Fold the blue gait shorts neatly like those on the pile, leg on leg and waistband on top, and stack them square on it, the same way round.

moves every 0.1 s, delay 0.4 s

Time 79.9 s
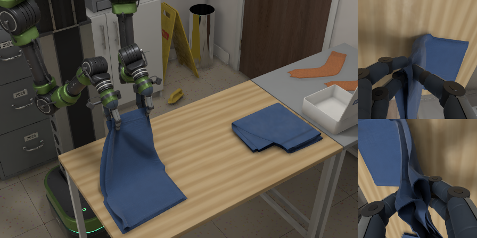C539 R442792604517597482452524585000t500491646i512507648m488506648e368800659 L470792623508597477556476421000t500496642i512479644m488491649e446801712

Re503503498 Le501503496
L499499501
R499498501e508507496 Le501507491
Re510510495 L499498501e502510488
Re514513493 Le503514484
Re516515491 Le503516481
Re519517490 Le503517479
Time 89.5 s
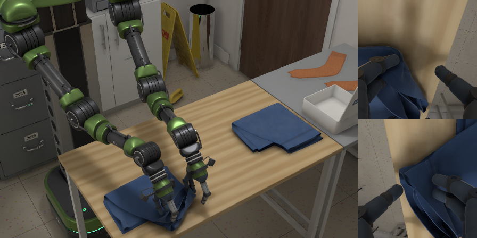C539 R491834532515598487445519582041t500471645i512529646m488529646e410783613 L517833553502599487559488420051t500534645i512467646m488465647e473784654

R498484502498500499500 L499486501498500499500
R498483502 L499486501498500499500
R498482502499500499500 L499486501498500499500
R498482502499500499500 L500487501498500499500
R498487502
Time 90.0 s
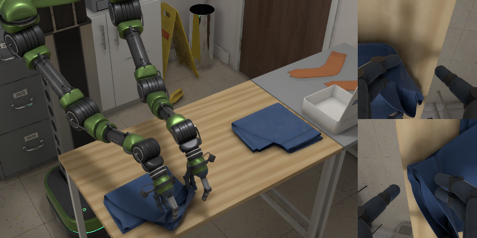C539 R491828531516597484446523581049t500466646i512532647m488533647e409783613 L518827552505599484559484421050t500534645i512467646m488467647e473784655

R499492502 L500495501
Lm500501499
L499498501
hold
hold
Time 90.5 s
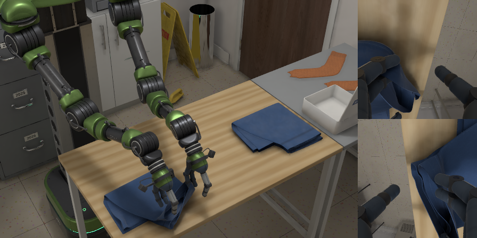C539 R491822531517597482446524581050t500466646i512532647m488533647e409785614 L518823552506598481559482421050t500534645i512467646m488467647e472786656

R499499501
Lm500499500
L499498501
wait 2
L500501501
L500503500
L501506499m500499501
L502508499
L502510499
L502511499
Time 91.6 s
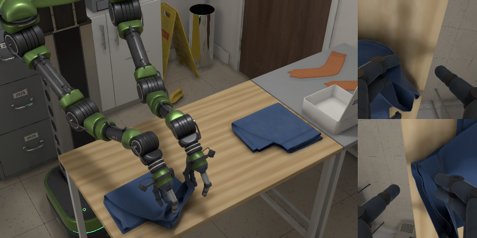C539 R491822531517597482446524581050t500466646i512532647m488533647e409785614 L518822552506598481559482421049t500534645i512467646m488467646e472786656

L502511498
L503511498m500501500
L503511498
L502511498
L502511498499500499500m500500499
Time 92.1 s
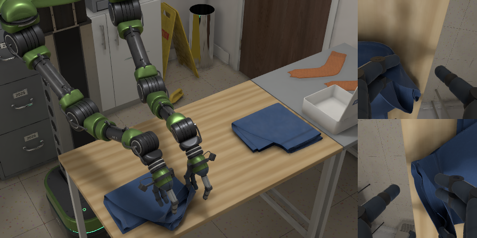C539 R491822531517597482446524581050t500466646i512532647m488533647e409785614 L519826551506598481559482421050t500534645i512467646m488466647e473785655

L501511499
L501510499
L501509499
L501507499499500499500
L501505500
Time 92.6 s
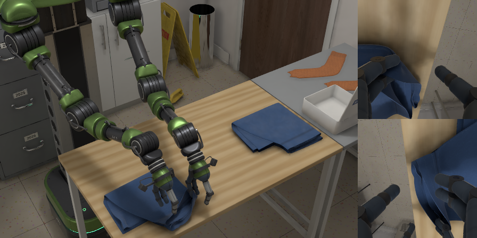C539 R491822531517597482446524581050t500466646i512532647m488533647e409785614 L520831549506598481559481421049t500534645i512467646m488467647e473783654

L500503501
hold
hold
hold
Li500490500
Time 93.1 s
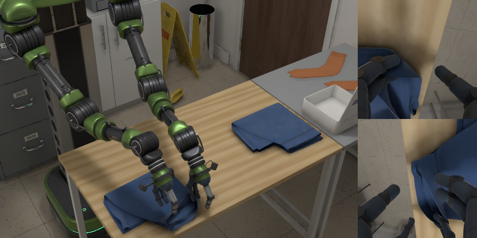C539 R491822531517597482446524581050t500466646i512532647m488533647e409785614 L521835548507598480559480422049t500534645i512467646m488467646e474782654

Li500482500
hold
Li500488500
Li500493501
Li500495501
Li500495501
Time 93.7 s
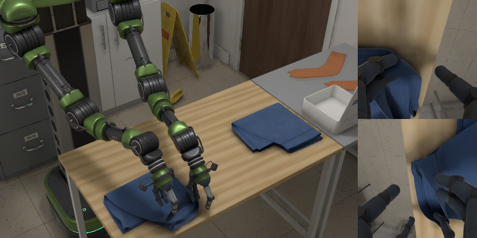C539 R491822531517597482446524581050t500466646i512532647m488533647e409785614 L521836548507598480559480422053t500534645i512460647m488467646e474782654

Li500495501
Li500495500
Li500494500
Li500494500
Li500495500
Li500495500
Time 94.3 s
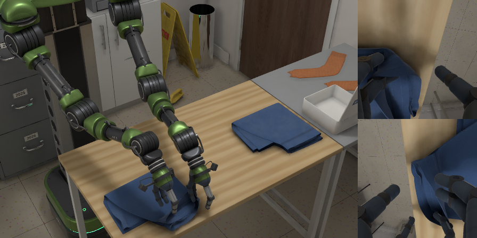C539 R491822531517597482446524581050t500466646i512532647m488533647e409785614 L521836548507598480559480422062t500534645i512443648m488467646e474782654

Li500495500
L499498501i500495499
L499496501i500495499
L499493500i500494499
L499491500
L499489499
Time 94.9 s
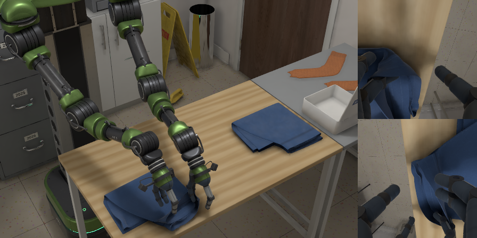C539 R491822531517597482446524581050t500466646i512532647m488533647e409785614 L521836548507598480559480422067t500534645i512433648m488467646e474782654

L499488499i500499500
L499486499
L499485499
L499485499
L499485498
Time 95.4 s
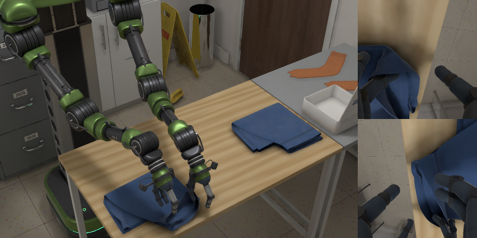C539 R491822531517597482446524581050t500466646i512532647m488533647e409785614 L521833548507598480559480422070t500534645i512426647m488467646e474782654

L499485499
L499486499
L500486499
L500487499
L499489499
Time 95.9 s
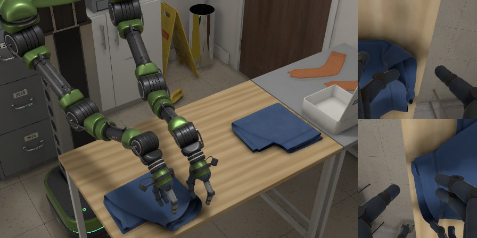C539 R491822531517597482446524581050t500466646i512532647m488533647e409785614 L521828547507598480559480422070t500534645i512426647m488467646e474780653

L499491500
L499494500
hold
hold
hold
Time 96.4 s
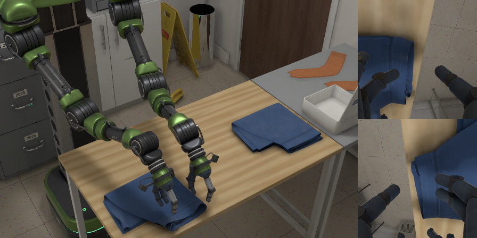C539 R491822531517597482446524581050t500466646i512532647m488533647e409785614 L521823546507598480559480422070t500534645i512426647m488467646e474778651

R495499504t500495500i500506500m500505500 L496499505t500505500i500508500m500495500
R491499507 L492499509i500512500
R485500511501501501500i500505500 L487500515i500511499
R481500514 L484500519501500500500i500510499
R478500516501501501500 L481500523i500511499
R475501519501501501500 L478500525502500501500i500512500
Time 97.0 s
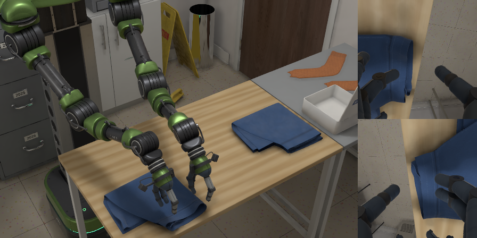C539 R491822531517597482446524581051t500465646i512533647m488534647e409785614 L521822546507598480559480422070t500534645i512428647m488466646e474777651

R472501520502501502500 L476501527i500513500
R470501522502501502500 L474501529502500501500i500513500
R468501523502501502500 L473501531502500500500i500501500
R467502524502501502500 L472501533502500500500t500496500i500501501m500503500
R466502525502502502500 L471502533503500500500t500501500i500504500m500500501
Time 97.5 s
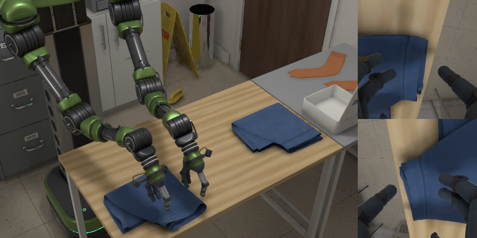C539 R484822537516597483447523581059t500461646i512538647m488538647e404793618 L514822553507598481559480422067t500539645i512447646m488462646e470789657

R466502525502502502500 L471502534t500501500i500505500
R466501525502501502500 L471502534503500501500i500505500
R466501525503501503500 L470501534t500500501i500501500
R467501524 L471501532502500501500t500501500i500503500
R468502524502501502500 L472501531502500501500
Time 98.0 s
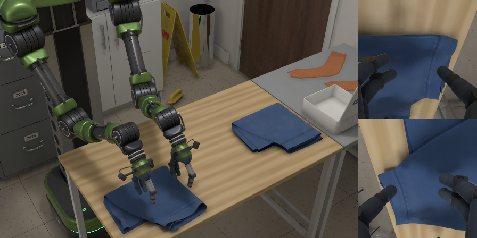C539 R471823546514598485448520583059t500461646i512538647m488538647e396804625 L503823565507598483559482421061t500537645i512455647m488463646e464801666

R470501522502501502500 L474501529
R472501521502501502500 L476501528502500500500
R475501519502501502500 L479501525502500500500i500501500
R477501517 L481501522
R481500514501501501500 L484501518502500501500
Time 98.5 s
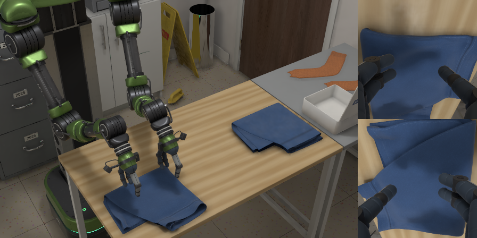C539 R457824556511599488448516584059t500461646i512538647m488538647e388812632 L492824579506599486559485421061t500539645i512460647m488462647e458810676

R485500511501501501500 L487501515
R491500507 L492500510
hold
hold
hold
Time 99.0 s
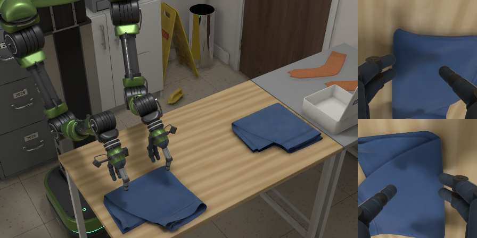C539 R447824564509599490449513585059t500461646i512538647m488538647e381817637 L483825589506599488559487420061t500540645i512462647m488462647e453815683

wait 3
R500499501
hold
hold
R500500501 L500501500
R500502502 L500503501
R499505502 L499506501
R499509502 L499508502
R498512502 L499511501
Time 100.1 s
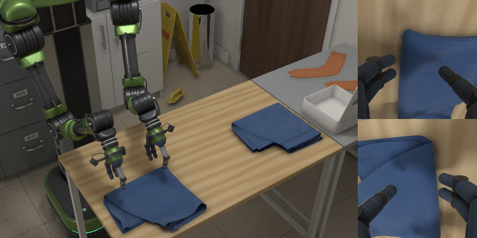C539 R444825565508599490450512586059t500461646i512538647m488538647e380818638 L481825591505599489559488420060t500540645i512462647m488462647e453816684

R498514503 L499514502
R498516503 L498516502
R499517503500500501500 L498517502
R499518503 L498518502501500499500
R498518503 L498518502
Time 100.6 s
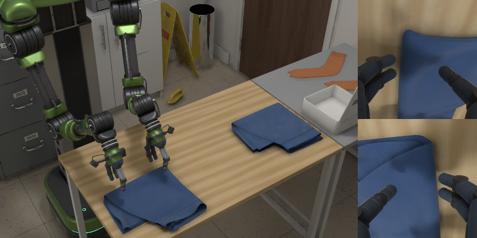C539 R444827565508599491450512586059t500461646i512538647m488538647e379818639 L481827591505599489559488420060t500540645i512462647m488462647e452816685

R498517503 L498517502
R498515503 L498516502
R498514503 L498514501
R499513503 L499512501
R499509502 L499509501
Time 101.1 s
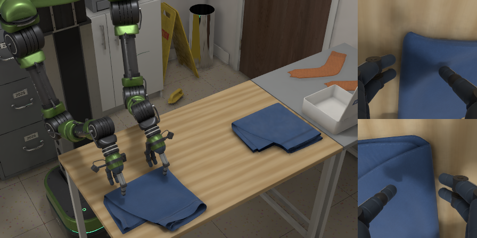C539 R444835566507599491450512586059t500461646i512538647m488538647e377820642 L480835592506599490559488420060t500540645i512462647m488462647e451818688

R499506502 L499506501
hold
hold
R500500501 L500500501
L500500501t500499500
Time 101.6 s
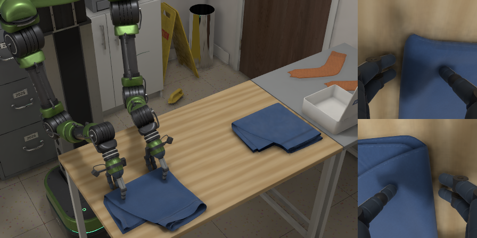C539 R443841567507599491450512586059t500461646i512538647m488538647e375821644 L480841592506599490559489420060t500540645i512462647m488462647e451819691

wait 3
R500499500501500501500t500504500i500496500m500496500 L500500500501500501500t500496500i500504500m500505499
R501500499502500502500t500505500i500495500m500495500 L501500499502500502500t500495500i500505500
R501500498t500505500i500495500m500495500 L502500498i500505500m500505500
R502500497t500505500i500495500m500495500 L502500498t500495500i500505500m500505500
R501500497500500500500t500505500i500495500m500495500 L502500498500500500500t500495500i500505500m500505500
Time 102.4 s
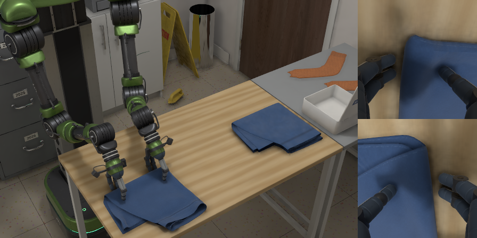C539 R443842567507599491450512586060t500461646i512538647m488538647e374821645 L480842592506599490559488420060t500539645i512462647m488462647e451819691

R501499498499500499500t500505500i500495500m500495500 L502500498499500499500t500495500i500505500m500505500
R501499498t500506500i500495500m500495500 Lt500495500i500505500m500505500
R501500498499500499500t500506500i500494500m500495500 L501500498499500499500t500495500i500505500m500505500
R501500498499500499500t500506500i500494500m500495500 L501500498499500499500t500495500i500505500m500505500
R501500498498500499500t500506500i500494500m500495500 L502500498498500499500t500495500i500505500m500505500
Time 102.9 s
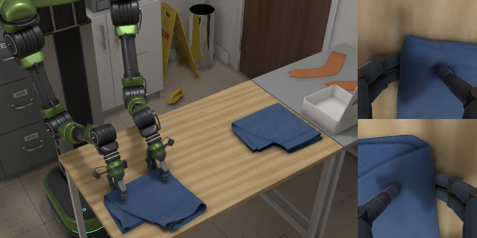C539 R444842566506600492450510586046t500468646i512531647m488531647e376821643 L481842591504600492559491420047t500533645i512469647m488470647e451818689

R501500498498500499500t500506500i500494500m500495500 L502500498498500499500t500495500i500505500m500505500
R502500498498500499500t500506500i500494500m500494500 L502500498498500499500t500495500i500505500m500505500
R502500498498500498500t500507500i500494500m500494500 L502500498498500499500t500495500i500505500m500505500
R502500498497500498500t500507499i500494499m500494499 L502500498498500498500t500495500i500506500m500505500
R501501498497500498500t500507499i500494499m500494499 L502500498497500498500t500494500i500506500m500506500
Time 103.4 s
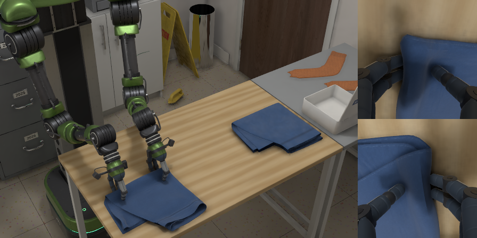C539 R445842565507599490450512586033t500474646i512524647m488525647e376821643 L481842590506599489559488420035t500528646i512475647m488476647e451818689

R501501498497500498500t500507499i500494500m500494500 L502500498497500498500t500494500i500506500m500506500
R501500498496500498500t500507499i500495500 L501500499496500498500t500494499i500507499m500507499
R501500498496500497500t500502499i500495500m500495500 L501500499496500497500t500493499i500508499m500508499
R501500498495500497500i500493499m500493499 L501500499495500497500i500508499m500508499
R501500498495500496500m500493499 L502501499494500496500t500497500i500507499m500507499
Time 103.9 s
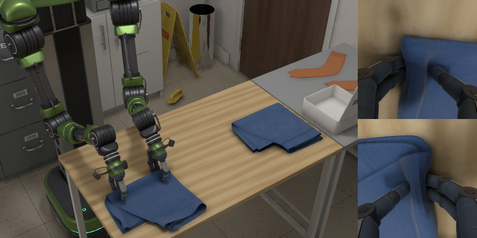C539 R445842564509599487450516585020t500481646i512517647m488519647e375821644 L482842589508599486559484421026t500523646i512480648m488480647e451819690

Ri500493499m500493499 Lt500500499i500508499m500508499
Rt500501499i500493499m500494499 L501500500i500508499m500508499
R500500500m500494499 L500500500t500499499i500508499m500508499
R500500500499500500500i500493499m500494499 Lt500499500i500508499m500508499
Rt500501499i500493499m500494499 Lt500499500i500508499m500508499
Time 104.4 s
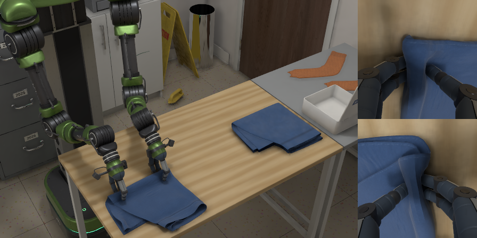C539 R446842563514597481451523584016t500481646i512512647m488515647e373822646 L483842588512597480558476422017t500520646i512485648m488485648e450820693

Ri500493499m500494499 Li500508499m500508499
Rt500501500i500493499m500493500 Li500509498m500509498
Rt500501500i500493499 Lt500493498i500507497m500507497
Rm500493499 Lt500482494i500514493m500514493
Rm500491498 Lt500473488i500519489m500520489
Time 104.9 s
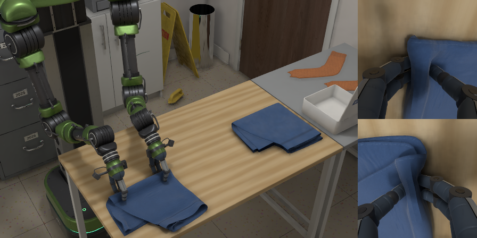C539 R446842563514597479451525583015t500478646i512508648m488511647e372822646 L483842588513597478558475422015t500524646i512491648m488491648e450820694

Rt500509498i500493497m500493497 Lt500472487i500520489m500521489
Rt500519493i500486493m500486493 Lm500520489
Rt500528488i500479488m500480489
Rt500528487i500478488m500479489 Lt500475489
Lm500518490
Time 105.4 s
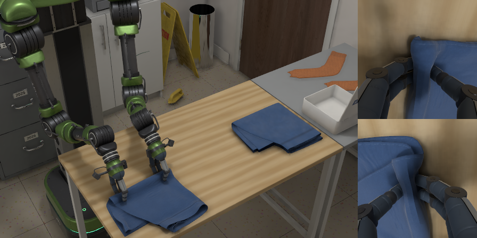C539 R446841563514597479451525583013t500475647i512504648m488507648e372822646 L483842588513597478558475422007t500520645i512496646m488496646e450820694

Rt500524489
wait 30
R499499500 L501499501
R499498500 L501498501
R499496499499501500500 L501496500499500500500
R499494499 L501494500499500499500
R500492498499500499500 L502492500
R500490498499500499500 L502490499499500499500
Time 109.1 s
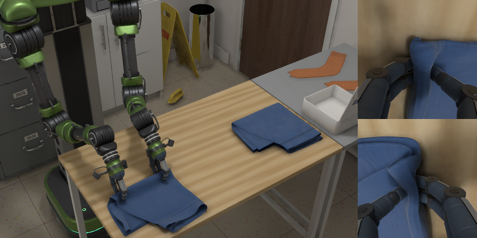C539 R446841563515597479451525583004t500481644i512502647m488502646e372822646 L483841587513597478558475422006t500520645i512497646m488497646e450820694

R501488497498500499500 L503489498
R501487496 L503487497499500499500
R503485494 L505485495498500499500
R505483492499500499500 L506483493
R507482489 L509482491
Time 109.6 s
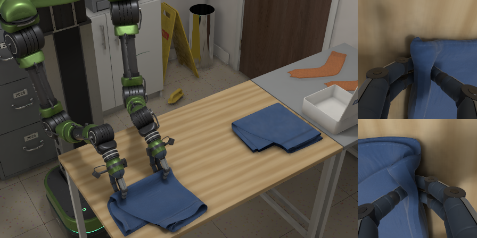C539 R447839562515596478451526583004t500481644i512501647m488502646e373822646 L483839587514596477557473422005t500520645i512497646m488497646e450820693

R508480487498501499500 L510480488499500499500
R509479485498501499500 L511479486
R510478484 L512478485498499499500
R511477484 L512477485498499499500
R511477484499501499500 L512477485
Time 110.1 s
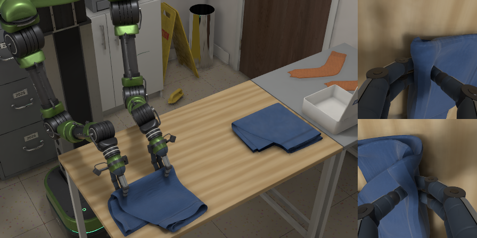C539 R449833559516596477452528583004t500481644i512501647m488502646e376821643 L486833584514596475557472423005t500520645i512497646m488497646e451819690

R510477484 L512477485499500499500
R510478485 L512478486499500499500
R509478486499500499500 L511478486
R509479486498500499500 L511479487
R508479487 L510479488
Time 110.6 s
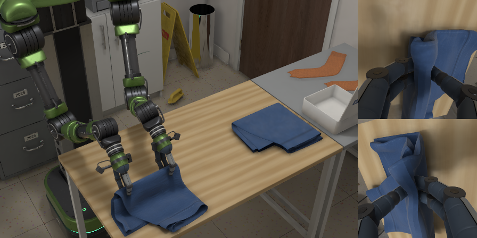C539 R453824552517595475453530583004t500481644i512501647m488502646e381817637 L490825577515595474557470423005t500520645i512497646m488497646e454815682

R508480487 L510480488499500499500
R508481488 L509480489
R507482489 L508482490
R506484490 L508483491
R506485491499501499500 L507485492
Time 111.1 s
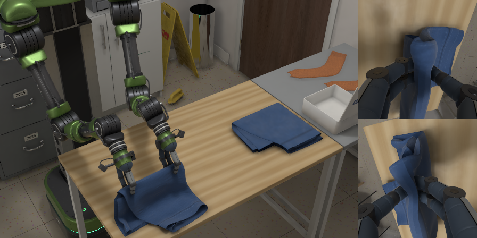C539 R457816546518595474453531583004t500481644i512501647m488502646e387812631 L494817571516595473557469423005t500520645i512497646m488497646e456810675

R505487492 L507486493
R504488493 L506489494
R502492496 L504491496
hold
hold
